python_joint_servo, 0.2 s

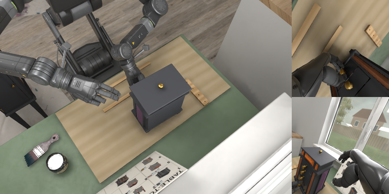R joints 97 58 -85 94 93 -26 17, 619 -190 1088, 35 50 -79, 79 29 53, 60, tips 15 9 125, 24 84 125, 7 84 126, -10 40 66, -22 39 59. L joints 60 9 -72 85 15 -82 -128, 609 -12 847, 97 -16 -19, 14 -26 95, 18, tips 19 -30 125, 24 -64 125, 6 -62 125, -10 -43 56, -22 -42 51. Torso joints 256. Base. Camera 1002 -327 1887, -34 26 -90, 59 80 1
right.servo_j([1.696, 1.012, -1.487, 1.647, 1.630, -0.446, 0.291])
right.gripper.move(0.060)
right.move_thumb(0.015, 0.009, 0.125)
right.move_index(0.024, 0.084, 0.125)
right.move_middle(0.007, 0.084, 0.126)
right.move_ring(-0.010, 0.040, 0.066)
right.move_little(-0.022, 0.039, 0.059)
left.servo_j([1.054, 0.154, -1.264, 1.480, 0.254, -1.435, -2.240])
left.gripper.move(0.018)
left.move_thumb(0.019, -0.030, 0.125)
left.move_index(0.024, -0.064, 0.125)
left.move_middle(0.006, -0.062, 0.125)
left.move_ring(-0.010, -0.043, 0.056)
left.move_little(-0.022, -0.042, 0.051)
torso.move(0.256)
base.move(0.000, 0.000, 0.000)

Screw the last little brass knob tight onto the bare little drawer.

right.servo_j([1.695, 1.012, -1.486, 1.646, 1.633, -0.446, 0.287])
right.move_thumb(0.014, 0.009, 0.125)
right.move_index(0.024, 0.085, 0.125)
right.move_little(-0.021, 0.039, 0.059)
left.servo_j([0.985, 0.235, -1.157, 1.559, 0.323, -1.257, -2.166])
left.gripper.move(0.016)
left.move_thumb(0.022, -0.032, 0.124)
left.move_index(0.024, -0.063, 0.126)
left.move_ring(-0.011, -0.042, 0.056)
